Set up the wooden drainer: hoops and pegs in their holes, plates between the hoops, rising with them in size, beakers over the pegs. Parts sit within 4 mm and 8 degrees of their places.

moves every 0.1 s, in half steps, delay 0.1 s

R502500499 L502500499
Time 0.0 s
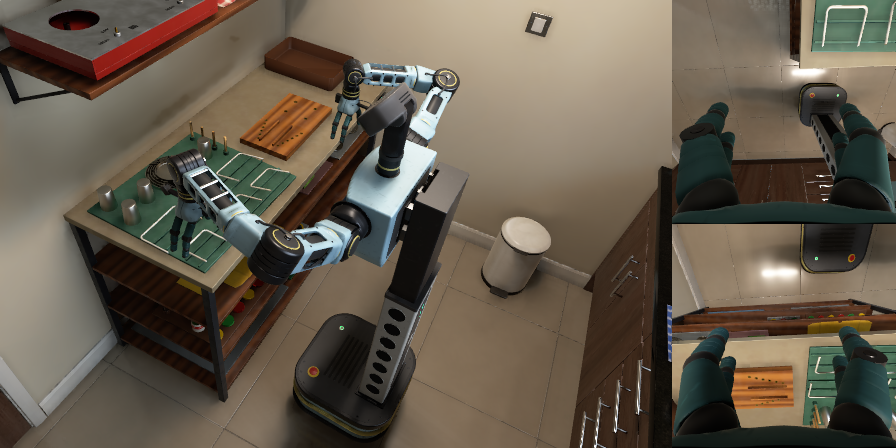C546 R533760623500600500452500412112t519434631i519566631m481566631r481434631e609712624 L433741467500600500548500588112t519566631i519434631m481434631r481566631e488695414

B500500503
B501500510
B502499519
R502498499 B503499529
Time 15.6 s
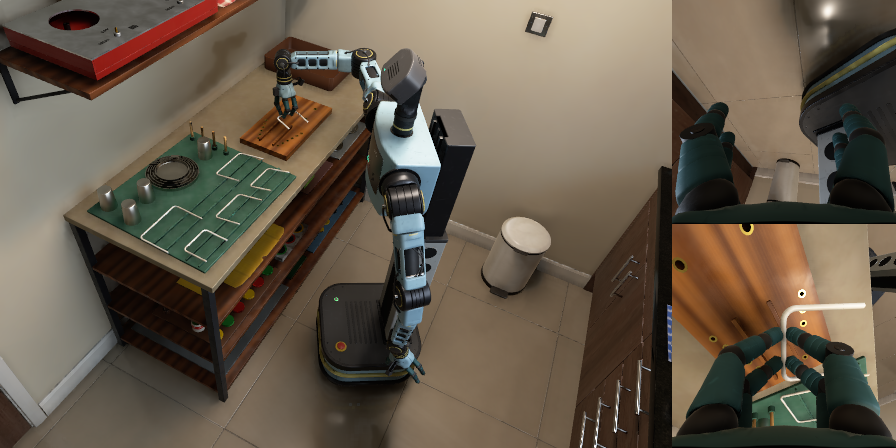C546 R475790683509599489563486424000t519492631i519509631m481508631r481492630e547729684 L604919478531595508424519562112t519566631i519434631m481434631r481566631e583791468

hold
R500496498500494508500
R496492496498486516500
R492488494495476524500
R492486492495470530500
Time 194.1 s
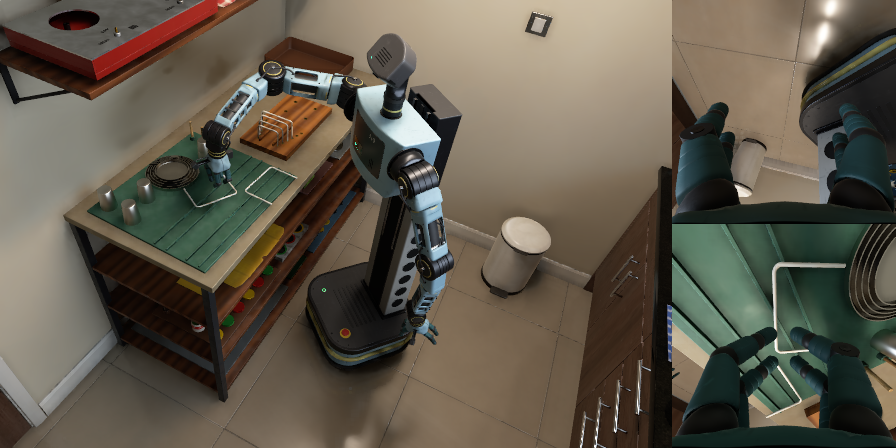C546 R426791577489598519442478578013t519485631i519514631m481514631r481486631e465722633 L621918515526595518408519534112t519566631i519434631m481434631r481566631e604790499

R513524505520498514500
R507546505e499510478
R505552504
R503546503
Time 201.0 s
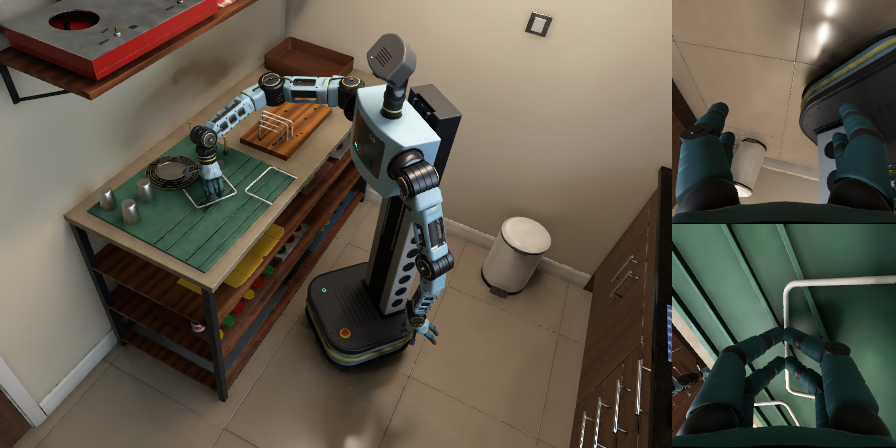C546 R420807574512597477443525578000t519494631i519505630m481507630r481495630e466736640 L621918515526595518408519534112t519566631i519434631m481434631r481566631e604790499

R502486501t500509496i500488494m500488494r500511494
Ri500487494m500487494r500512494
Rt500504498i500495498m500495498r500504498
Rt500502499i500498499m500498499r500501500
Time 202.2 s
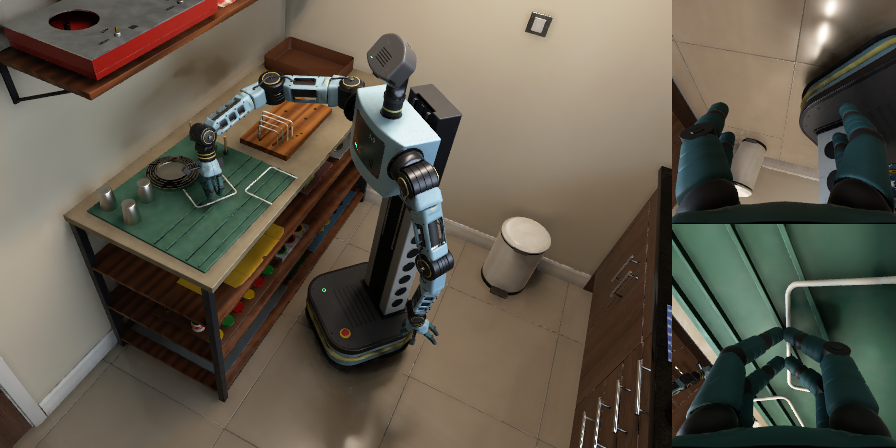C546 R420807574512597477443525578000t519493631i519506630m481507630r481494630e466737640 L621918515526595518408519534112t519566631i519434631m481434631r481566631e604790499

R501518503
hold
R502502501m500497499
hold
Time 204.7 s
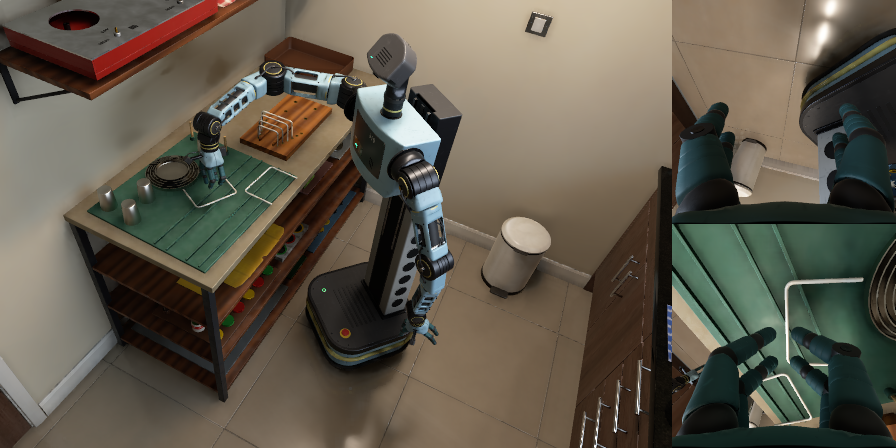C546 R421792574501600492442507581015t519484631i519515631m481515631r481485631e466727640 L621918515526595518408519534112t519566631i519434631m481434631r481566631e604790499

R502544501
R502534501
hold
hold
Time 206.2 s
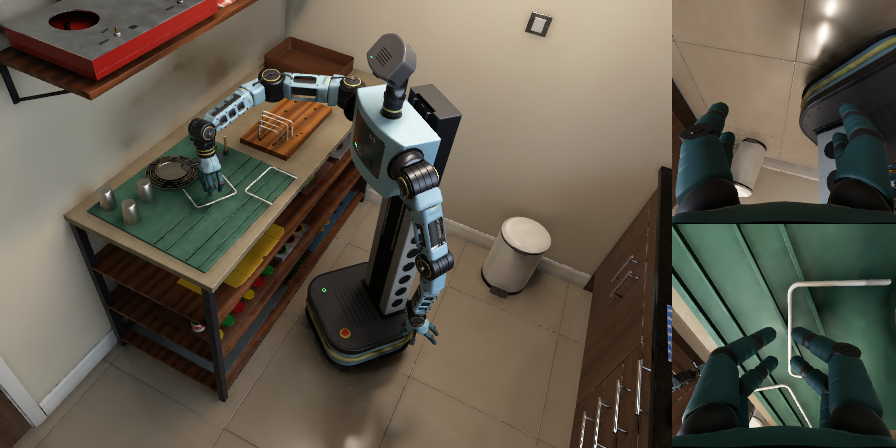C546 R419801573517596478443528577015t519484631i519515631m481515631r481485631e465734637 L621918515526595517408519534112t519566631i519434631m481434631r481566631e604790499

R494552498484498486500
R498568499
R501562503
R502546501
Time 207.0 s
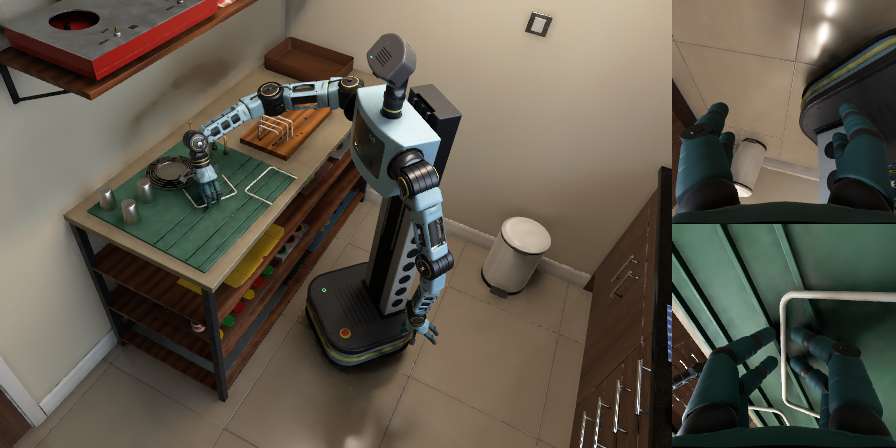C546 R418813573523593471444537574014t519484631i519515631m481514631r481485631e466742632 L621918515526595517408519534112t519566631i519434631m481434631r481566631e604790499

R502500501t500505500i500496500m500496500r500505500
R502498501
Rt500505500m500496500
Rt500505500i500496500m500496500r500505500
Rt500505500i500496500m500496500r500505500
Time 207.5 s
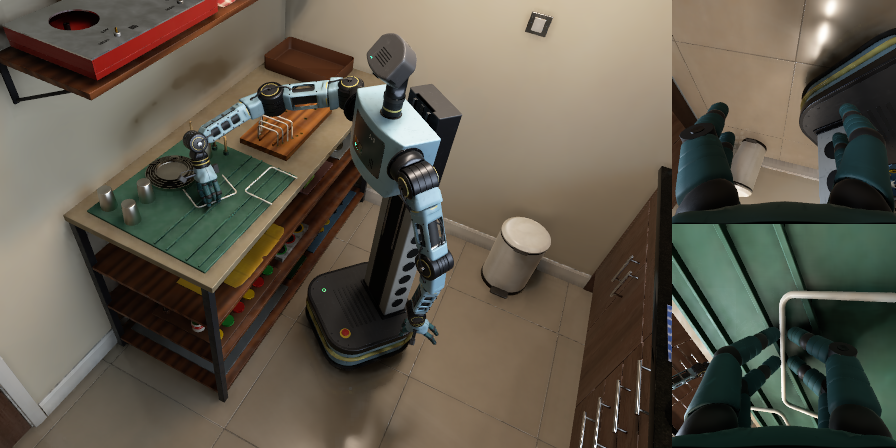C546 R418813573523593471444537574004t519490631i519511631m481510631r481490631e466742632 L621918515526595518408519534112t519566631i519434631m481434631r481566631e604790499

Rt500501500i500498500m500501500r500502500
R502496501t500504498i500494497m500494497r500506497
R502492501t500508496i500487494m500487494r500512494
R502486501t500511494i500483491m500482491r500517491
R502480501r500516492
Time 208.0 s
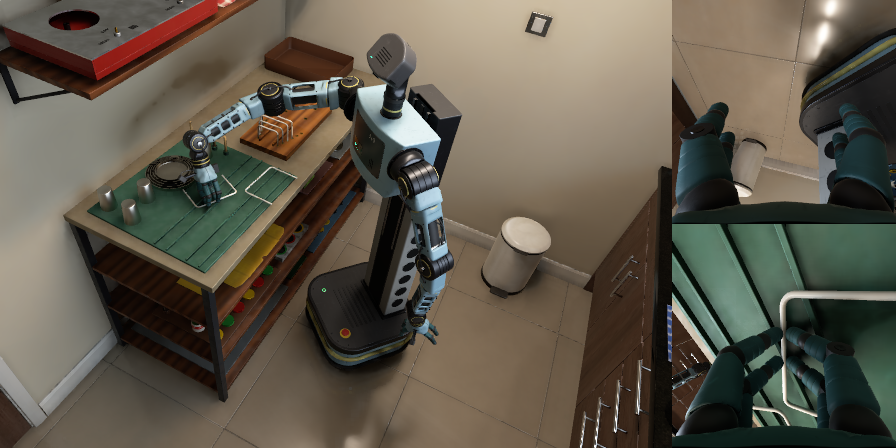C546 R418813573523593471444537574001t519492631i519509631m481509630r481492631e466742632 L621918515526595518408519534112t519566631i519434631m481434631r481566631e604790499

R504472501
R504468501
R501468503i500487494m500487494r500513493
R501472503t500500502i500500502m500500502r500501502
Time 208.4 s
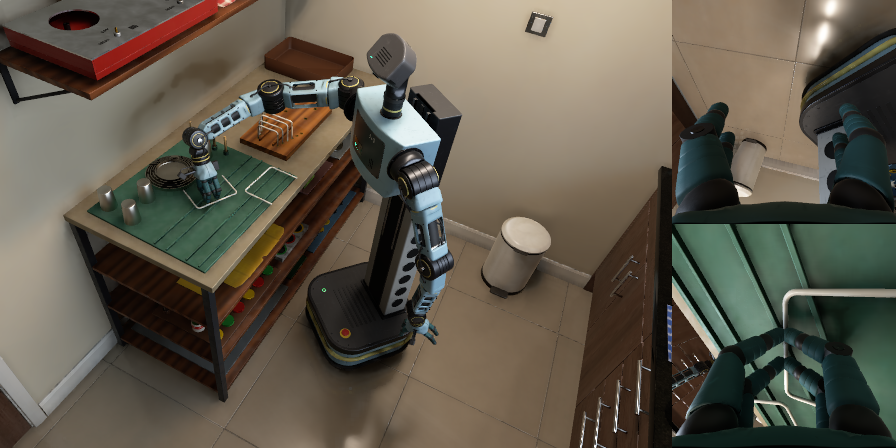C546 R419808573523593471444537574000t519495629i519506629m481506629r481495630e466740634 L621918515526595518408519534112t519566631i519434631m481434631r481566631e604790499

R502482501t500501502m500499502
Ri500498501m500497501
Rt500503499i500494498m500494498r500506497
Rt500507497i500488495m500488495r500513494
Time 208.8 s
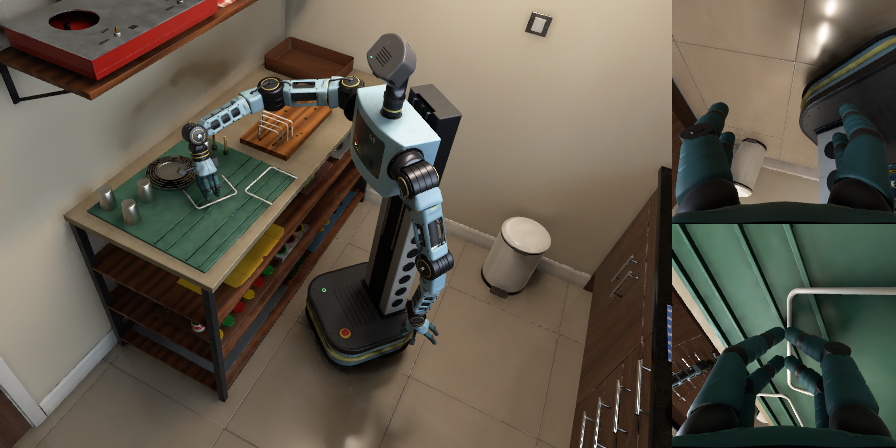C546 R419806573523593471444537574000t519495631i519506631m481506632r481495632e466739635 L621918515526595518408519534112t519566631i519434631m481434631r481566631e604790499

Rt500504498i500493497m500494497r500507497
R502504501m500494497
R502516501
R502526501i500495497r500506497
R502530501m500494497
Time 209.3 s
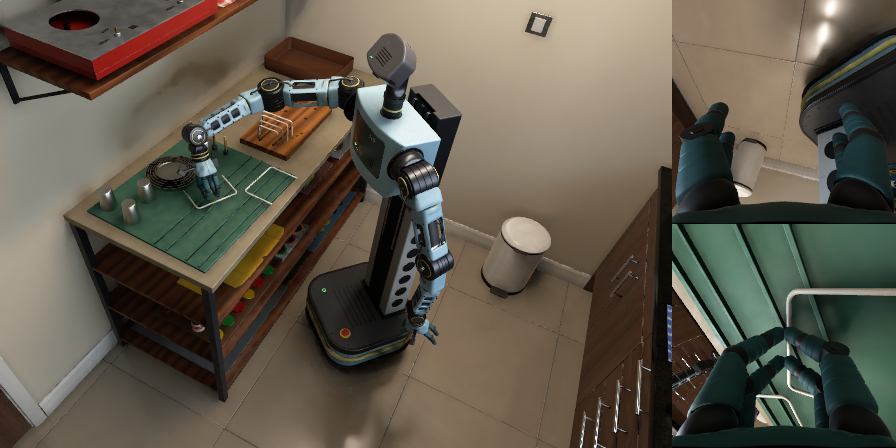C546 R419808573523593471444537574000t519495631i519507631m481507631r481494632e466740634 L621918515526595518408519534112t519566631i519434631m481434631r481566631e604790499

R501528503t500503498m500495497
R501518503i500495498
Rr500505497
Rm500495498
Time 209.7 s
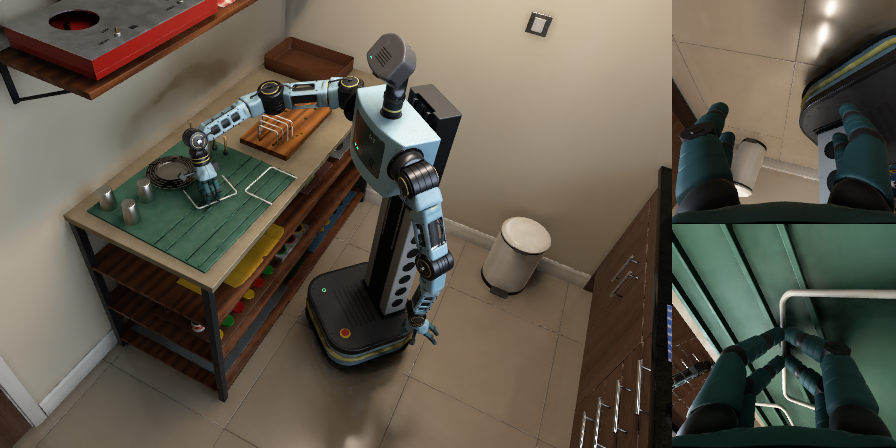C546 R418811573523593471444537574000t519494631i519507631m481507631r481495631e466742633 L621918515526595518408519534112t519566631i519434631m481434631r481566631e604790499

hold
Rt500502499
hold
Rt500500499i500497498m500497498r500502498
Rt500495500i500504500m500503500r500496500
Rt500491500i500509500m500509500r500490500
Rt500491501i500509501m500510501r500490501
Rm500507500
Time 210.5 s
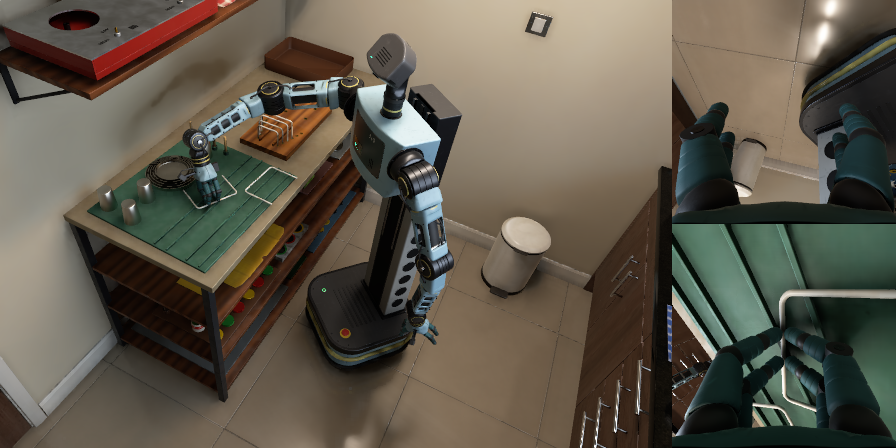C546 R419811573523593471444537574011t519486631i519513631m481514631r481487631e466742633 L621918515526595518408519534112t519566631i519434631m481434631r481566631e604790499

Rt500498500m500503500r500497500
Ri500501500
hold
Rm500499500
R502498501
R502478501t500501500i500499500r500501500
R502452501
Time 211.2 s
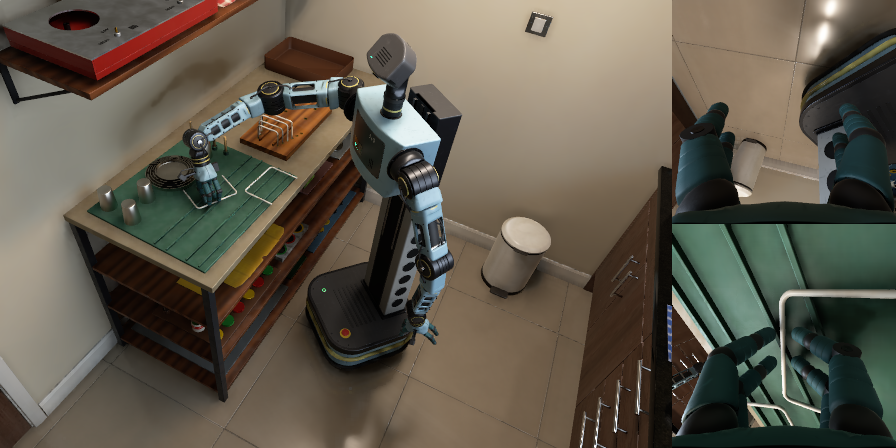C546 R419811573523593471444537574016t519484631i519516631m481516631r481484631e466741633 L621918515526595518408519534112t519566631i519434631m481434631r481566631e604790499

R502420501
R502398501
R504404501
R504426501
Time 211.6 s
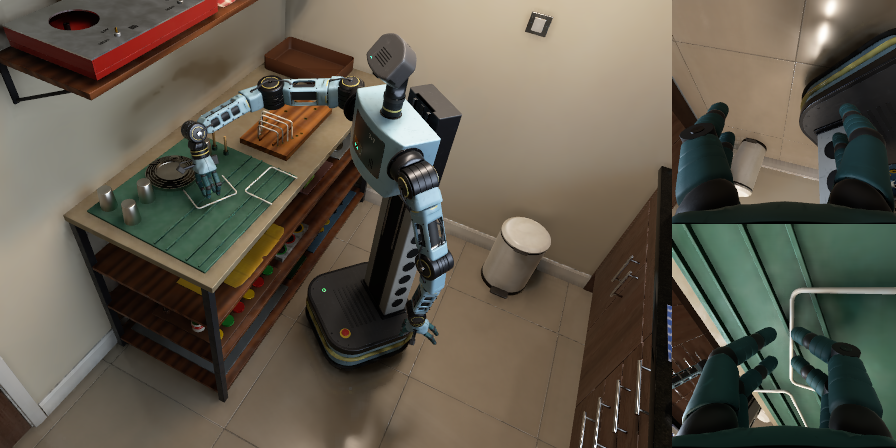C546 R418797573522593471444537574014t519485631i519515631m481516631r481485631e465735636 L621918515526595518408519534112t519566631i519434631m481434631r481566631e604790499

R502470501500500500500
R502514501
R502540501
R502542501
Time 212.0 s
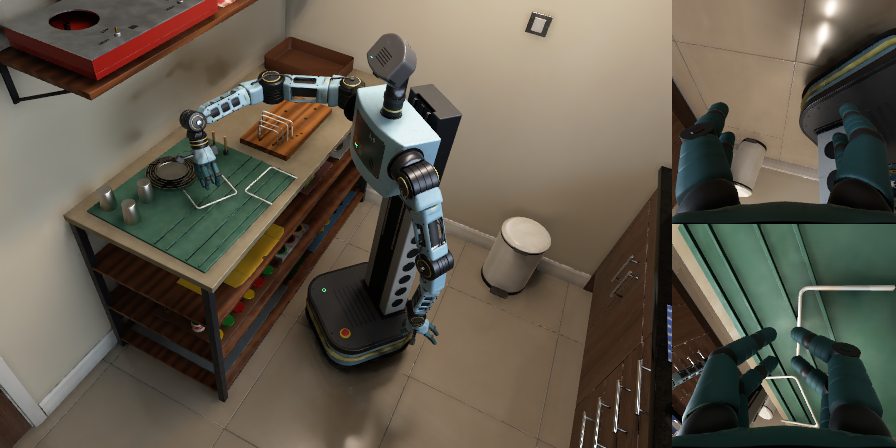C546 R419794573522593471444537574014t519485631i519515631m481516631r481485631e465735637 L621918515526595518408519534112t519566631i519434631m481434631r481566631e604790499

R502530501
hold
hold
hold
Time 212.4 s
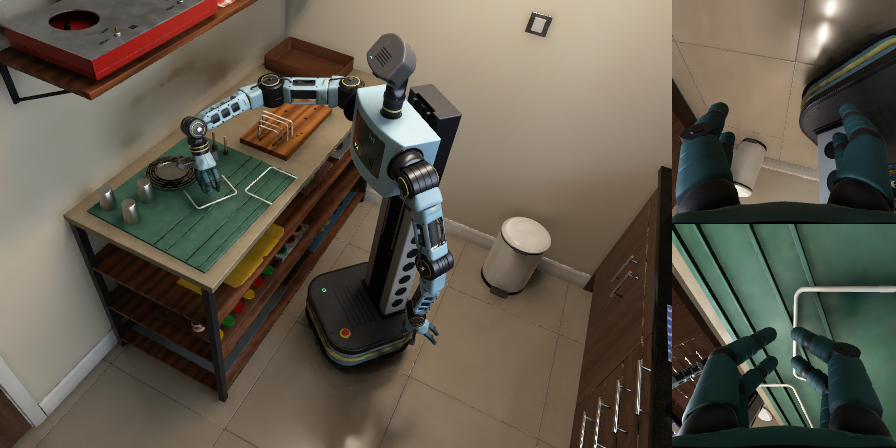C546 R419800573522593471444537574014t519485631i519515631m481516631r481485631e466737636 L621918515526595517408519534112t519566631i519434631m481434631r481566631e604790499

hold
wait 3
R502502501508498507500
R503510499514498514500
R505524498517498517500
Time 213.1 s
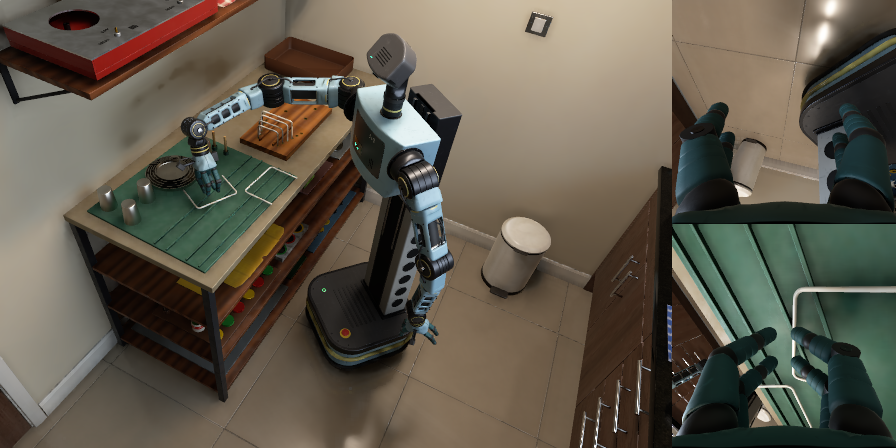C546 R419800573520595474442532575014t519485631i519515631m481516631r481485631e466736636 L621918515526595517408519534112t519566631i519434631m481434631r481566631e604790499

R505538498514498514500
R503552497
R503558499
R502550501501500503500
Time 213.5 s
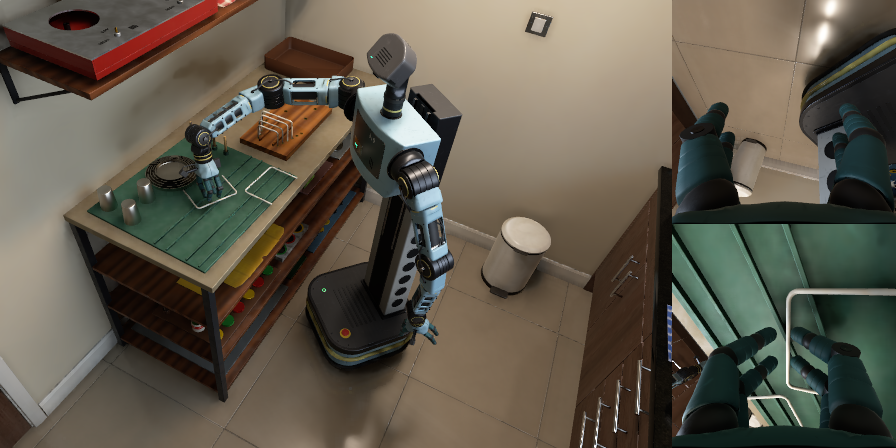C546 R419809572515597481440524576014t519485631i519515631m481516631r481485631e466738634 L621918515526595518408519534112t519566631i519434631m481434631r481566631e604790499

R501536503
R501518503
hold
hold
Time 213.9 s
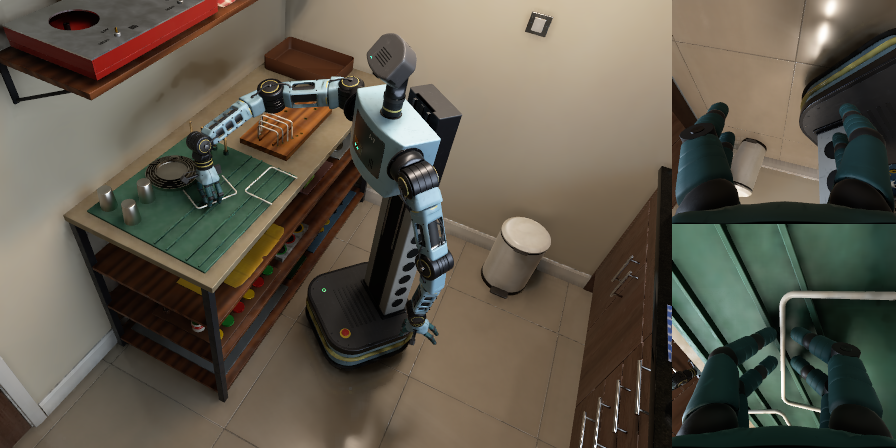C546 R419812572514597481440524577014t519485631i519515631m481516631r481485631e466740633 L621918515526595517408519534112t519566631i519434631m481434631r481566631e604790499

R502500501
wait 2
Rt500504500i500495500m500495500r500505500
hold
Rt500504500i500495500m500495500r500505500
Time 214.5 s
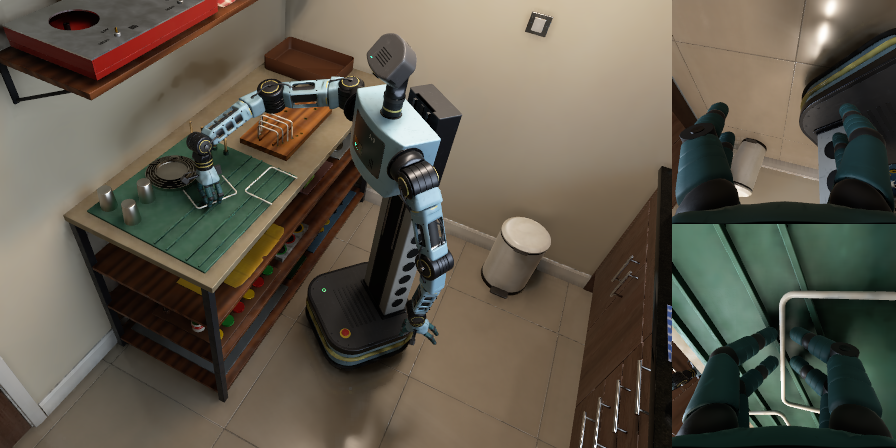C546 R419813572514597481440524577008t519488631i519512631m481512631r481488631e466740633 L621918515526595518408519534112t519566631i519434631m481434631r481566631e604790499

Rt500504500i500495500m500495500r500505500
Rt500504500i500495500m500495500r500505500
Rt500504500i500497500m500495500r500501500
Rt500502499i500496498m500496498r500504498
Rt500506497i500489495m500490495r500511495
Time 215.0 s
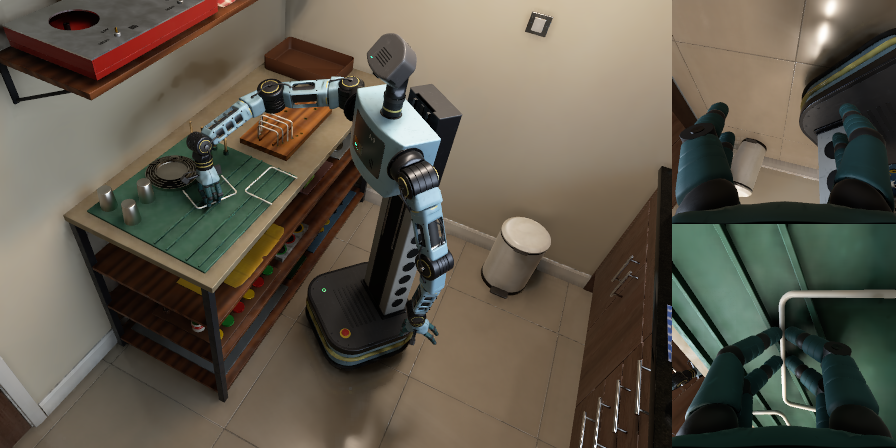C546 R419813572514597481440524577001t519491631i519508631m481508631r481491631e466740633 L621918515526595518408519534112t519566631i519434631m481434631r481566631e604790499

Rt500510495i500483491m500484491r500517491
Rt500508496i500486493m500487493r500515493
Rt500501500i500497499m500495498r500506498
Rt500502499i500495498m500495498r500505498
Ri500495498m500495498r500505498
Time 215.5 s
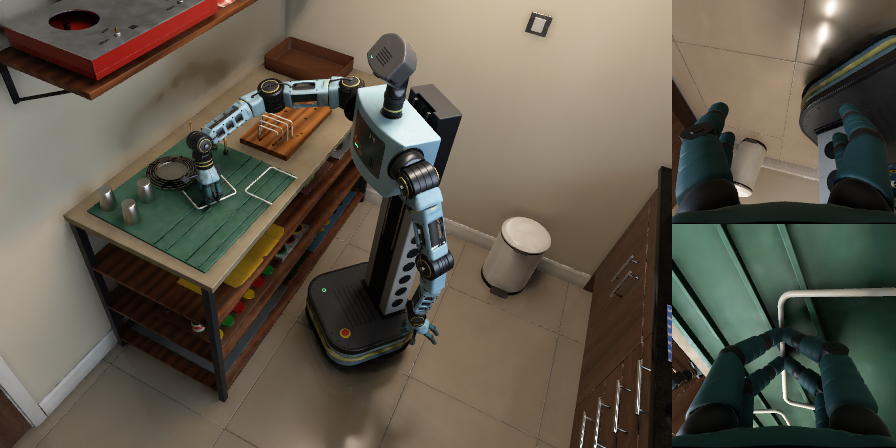C546 R419812572514597481440524577000t519493630i519504629m481505629r481495629e466740633 L621918515526595518408519534112t519566631i519434631m481434631r481566631e604790499

hold
R502502501t500503499
R502500501
R502494501
R504486501
R504478501
R502470501i500494497m500493497r500506497
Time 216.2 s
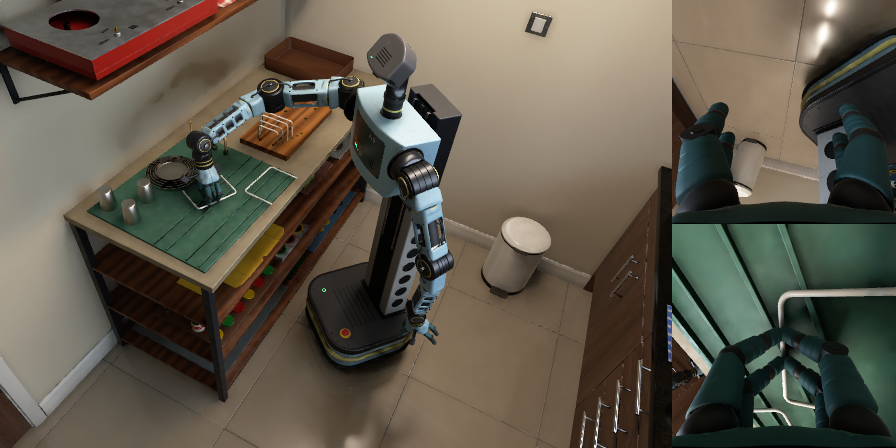C546 R419810572514597481440524577000t519493630i519504630m481506630r481495630e466739634 L621918515526595518408519534112t519566631i519434631m481434631r481566631e604790499

R502466501t500505498i500493497m500492497r500508497
R502472501i500491496m500490496r500510496
Rt500507497i500490495m500489495r500511495
Rt500508496i500488494m500488494r500512494
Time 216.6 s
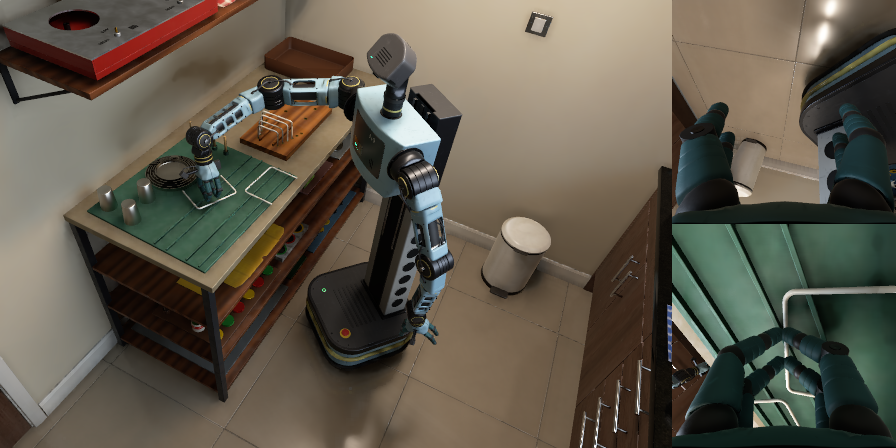C546 R419806572514597481440524577000t519493630i519504630m481506630r481495630e466737635 L621918515526595518408519534112t519566631i519434631m481434631r481566631e604790499

Rt500509496i500487493m500486493r500513493
Rt500505498i500492496m500492496r500508496
R502506501t500501500i500498499m500498499r500502499
R502518501i500499499
R502526501t500501499r500502499
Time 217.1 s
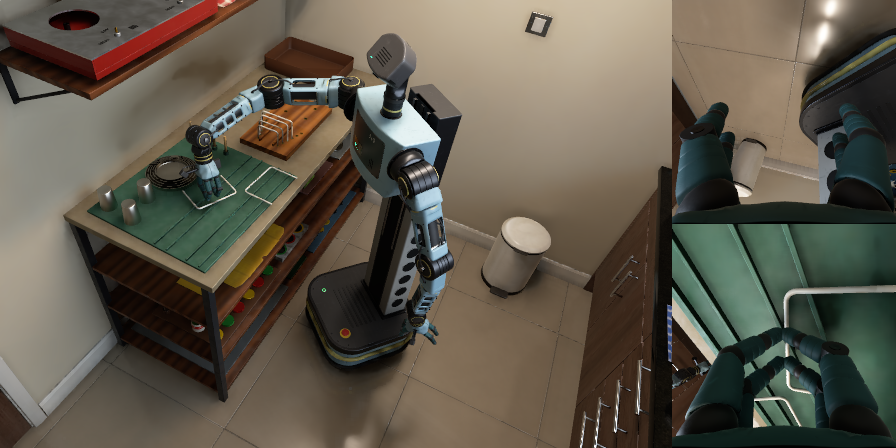C546 R419807572514597481440524577000t519492631i519505630m481507630r481494630e466738635 L621918515526595518408519534112t519566631i519434631m481434631r481566631e604790499

R502526501
R502518501
hold
hold
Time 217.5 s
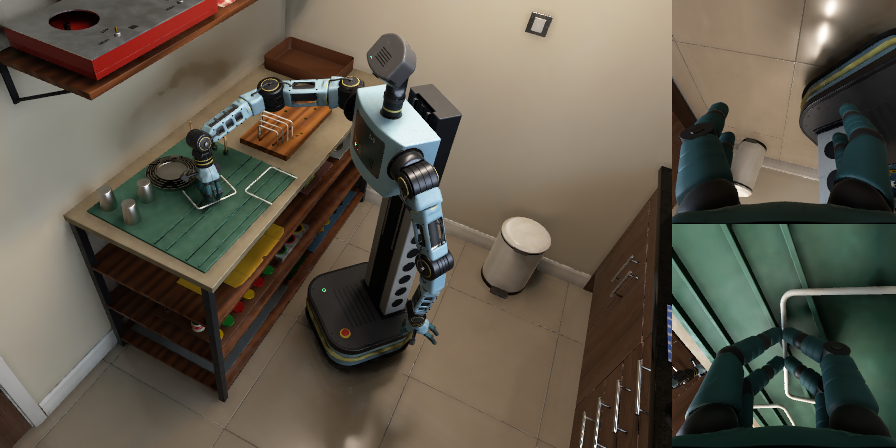C546 R419810572514597481440524577000t519492630i519505630m481507630r481494630e466739634 L621918515526595518408519534112t519566631i519434631m481434631r481566631e604790499

Rt500498501i500502501m500501501r500498501
Rt500502501i500500501m500498501r500501501
Ri500499501
Rt500493500i500509501m500508500r500492500
Ri500509500
Rt500494500i500507500
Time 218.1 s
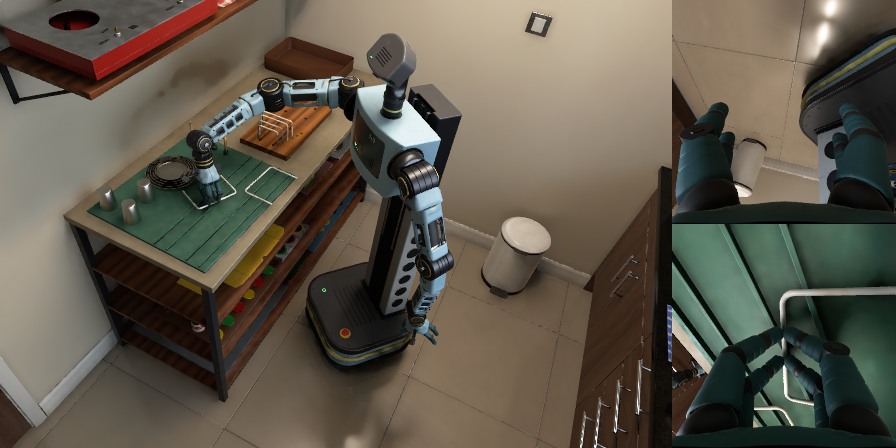C546 R419811572514597481440524577009t519487631i519512631m481512632r481488631e466739634 L621918515526595518408519534112t519566631i519434631m481434631r481566631e604790499

Rr500497500
hold
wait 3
R502492501
R502466501
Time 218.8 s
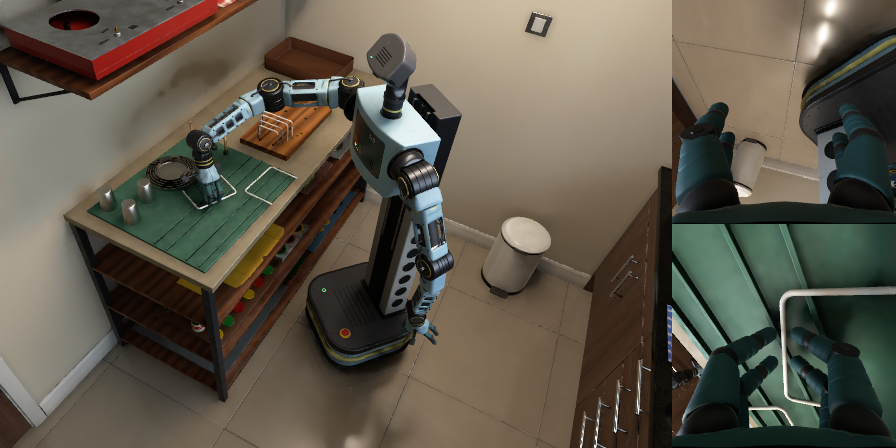C546 R419810572514597481440524577014t519485631i519515631m481515631r481485631e466739634 L621918515526595518408519534112t519566631i519434631m481434631r481566631e604790499

R501434503
R501402503
R504392501
R504402501
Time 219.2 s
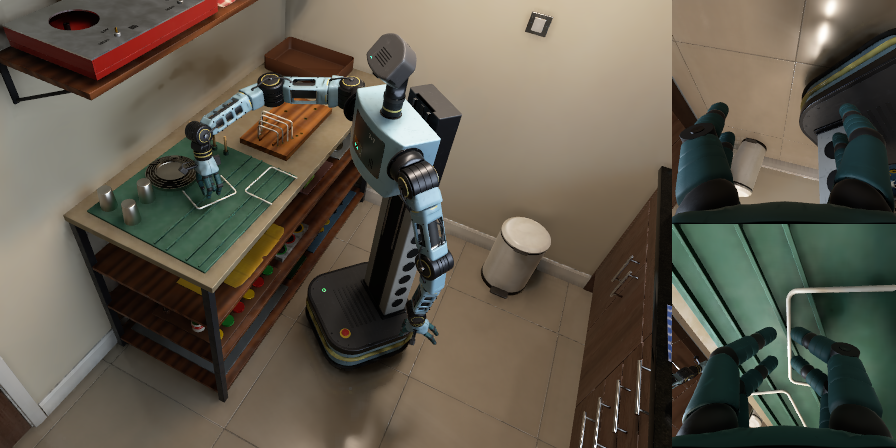C546 R419795572513597481440524577014t519485631i519515631m481515631r481485631e465734637 L621918515526595518408519534112t519566631i519434631m481434631r481566631e604790499

R502426501
R502454501
hold
hold
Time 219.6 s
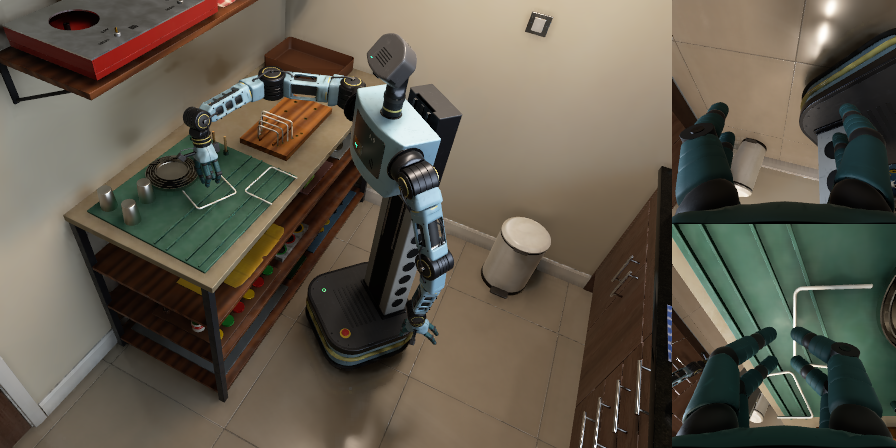C546 R419788572514597481440524577014t519485631i519515631m481515631r481485631e465730637 L621918515526595518408519534112t519566631i519434631m481434631r481566631e604790499

hold
hold
B502501500
B510508500
B521517500
